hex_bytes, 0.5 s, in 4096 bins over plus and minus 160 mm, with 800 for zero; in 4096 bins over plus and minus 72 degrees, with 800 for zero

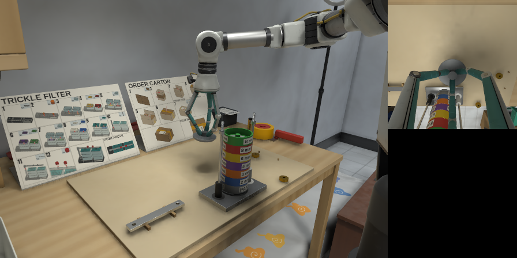R 44 331 904, 0 100 0, 98 0 21, 18, tips 0 -15 198, 14 8 199, -13 8 198. Base. Camera 1301, 1 33 94, 100 -2 0

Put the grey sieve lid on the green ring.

447854467800800800FAB8008008007F37F3800800800800800800800
